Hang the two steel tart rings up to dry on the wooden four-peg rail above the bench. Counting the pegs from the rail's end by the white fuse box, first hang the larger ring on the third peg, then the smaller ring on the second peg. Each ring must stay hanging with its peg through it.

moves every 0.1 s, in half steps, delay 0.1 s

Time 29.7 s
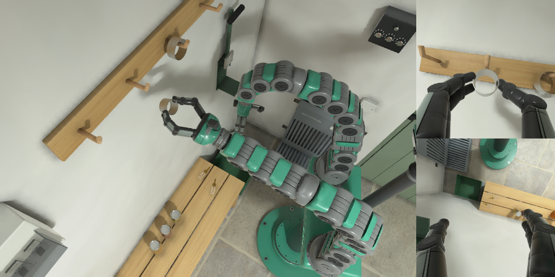C561 R543788434500600500477500403126t500425646i512574647m488574647e604712419 L479672371415466541546490588035t500527645i512475647m488474646e593708313

L497442497511500515500e478504510
L498468499507500509500
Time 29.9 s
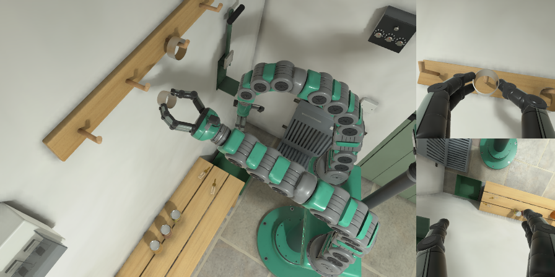C561 R543788434500600500477500403126t500425646i512574647m488574647e604712419 L478663370418459539547489588035t500527645i512475647m488474646e590708314

L500484500
Lt500494498i500506498m500504499
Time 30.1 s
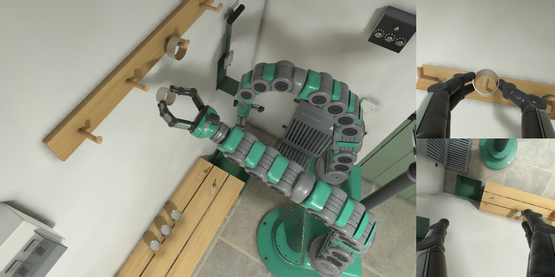C561 R543788434500600500477500403126t500425646i512574647m488574647e604712419 L478660370419456539547488587035t500527645i512475647m488474646e589708314

hold
hold
